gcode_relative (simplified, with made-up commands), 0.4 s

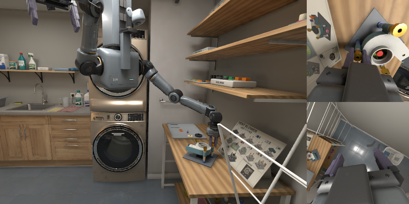R 508 -500 1645, 43 0 -90, 0 -100 0, 94. L 588 428 1001, 0 0 -100, -78 -63 0, 25. Base. Camera 1054 -633 1515, -71 68 -19, 69 72 3

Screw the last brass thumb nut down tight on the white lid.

T2 G91 G1 X-0.6 Y-0.9 Z-0.1 A0.0 B0.0 C-16.5 S0.0
